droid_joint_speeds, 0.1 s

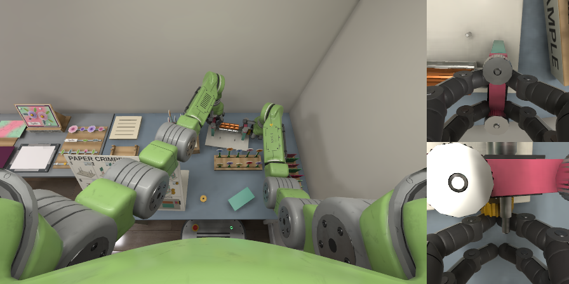R joints 4 13 8 75 153 97 155, 581 -222 48, 25 3 -97, 96 -16 24, 0, tips 18 -9 146, 18 6 145, -18 7 145, -18 -7 145. L joints -20 41 11 34 148 104 68, 618 -3 102, 0 -1 -100, 17 99 -1, 8, tips 18 12 145, 18 -12 145, -18 -13 146, -18 11 146. Torso joints 802. Base. Head 0 62. Camera 99 -1 850, 47 0 -88, 0 -100 0

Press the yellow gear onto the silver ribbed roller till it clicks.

[-0.02, 0.00, 0.00, 0.00, 0.00, 0.00, 0.02, 0.97, 0.000, -0.019, 0.004, 0.000, 0.025, 0.009, 0.000, 0.028, 0.005, 0.000, -0.024, 0.005, 0.00, 0.00, 0.00, 0.00, 0.00, 0.00, 0.00, 1.00, 0.000, 0.000, 0.000, 0.000, 0.000, 0.000, 0.000, 0.000, 0.000, 0.000, 0.000, 0.000, 0.000, 0.000, 0.000, 0.00, 0.00, 0.00]
